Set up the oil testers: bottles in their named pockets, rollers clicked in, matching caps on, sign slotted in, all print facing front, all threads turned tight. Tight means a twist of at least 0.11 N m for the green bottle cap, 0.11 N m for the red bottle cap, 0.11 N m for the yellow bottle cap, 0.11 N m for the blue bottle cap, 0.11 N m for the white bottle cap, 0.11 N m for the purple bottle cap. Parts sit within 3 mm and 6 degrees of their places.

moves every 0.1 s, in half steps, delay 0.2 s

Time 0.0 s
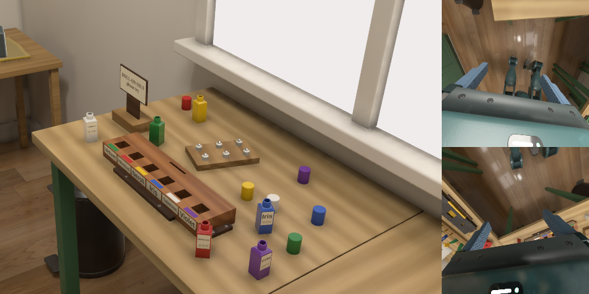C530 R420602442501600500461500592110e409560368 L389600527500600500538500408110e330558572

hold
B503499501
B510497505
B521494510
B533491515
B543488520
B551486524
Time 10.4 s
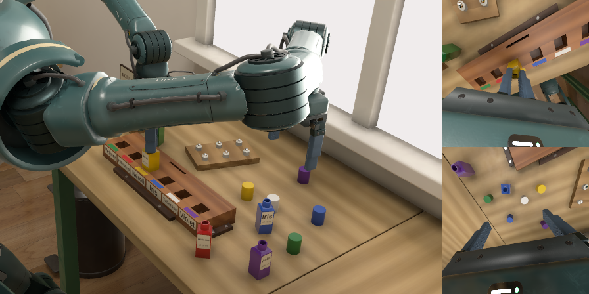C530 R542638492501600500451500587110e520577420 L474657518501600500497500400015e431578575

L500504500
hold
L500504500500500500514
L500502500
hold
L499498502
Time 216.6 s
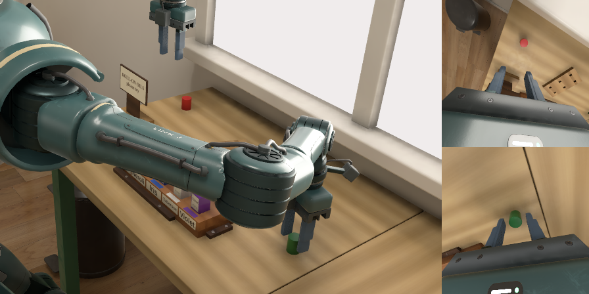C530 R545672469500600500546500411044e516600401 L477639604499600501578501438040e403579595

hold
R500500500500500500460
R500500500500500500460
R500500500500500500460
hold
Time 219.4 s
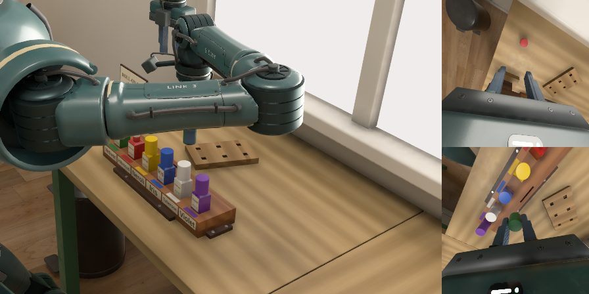C530 R492644512501600501489499599025e523589443 L477639604499600501578501438040e403579595

R427500562500390500500
R426502559500388500500
R426504559500388500500
R426506559502388501500
R429508558502396501500
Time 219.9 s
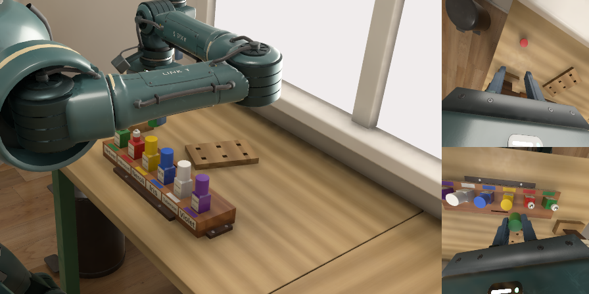C530 R473644527501600500411501545025e517590466 L477639604499600501578501438040e403579595

R442508547500414500500
R460506532500438500500
R479508517500466500500
R493510506
hold
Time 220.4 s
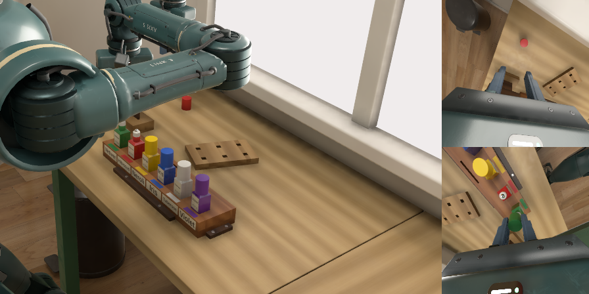C530 R456645540501600500406501465025e506592483 L477639604499600501578501438040e403579595

hold
hold
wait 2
R499508502
R499516502501500503500
R497524501
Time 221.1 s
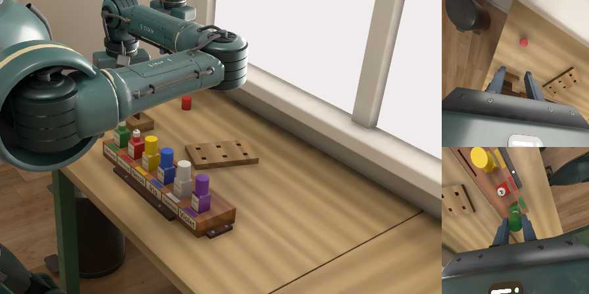C530 R455647541501600500408501460025e506593484 L477639604499600501578501438040e403579595

R500526500
R500526500
R500524500500508500500
R500514500498548499500
R500506500498592499500
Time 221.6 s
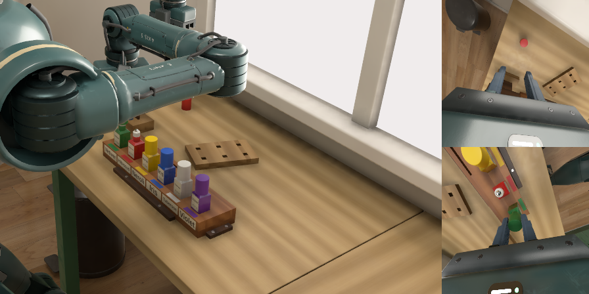C530 R455652541499600501408500460025e506596484 L477639604499600501578501438040e403579595

R498504499499616502500e502496501
R499504497499620502500
R498504499499622502500
R498504499499622502500
R498504499499622502500
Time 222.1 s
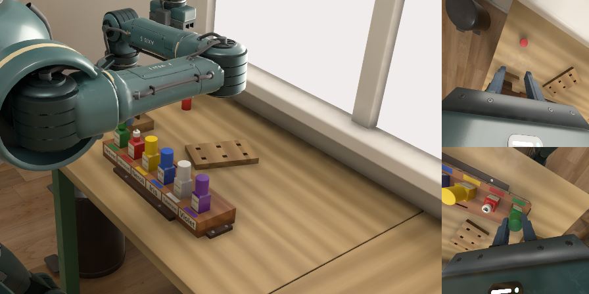C530 R456654541500600501406500533025e506596484 L477638604499600501578501438040e403579595

R498504499499622502500
R497504501499622502500
R497504501499622502500
R497504501499622502500
R497504501501622503500
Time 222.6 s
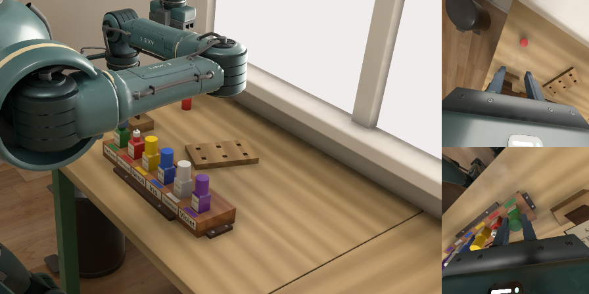C530 R456654541501600500485500599025e506596484 L477639604499600501578501438040e403579595

R497504501501622503500
R497504501499622502500
R497504503499622502500
R497504503500622500500
R497504503502622501500
